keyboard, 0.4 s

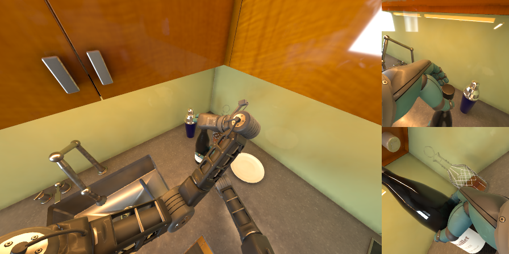R 62 619 448, -81 0 58, 58 0 81, 79, tips 15 4 124, 21 104 125, 4 93 126, -13 95 122. L 66 393 441, 0 74 67, 98 12 -13, 46, tips 14 -16 125, 24 -78 126, 6 -78 126, -10 -40 64. Base. Camera 742, 0 70 71, 100 0 0

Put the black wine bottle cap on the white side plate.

R> x15 L> a1 f1 w2 e31 z2 ring 0 0 1
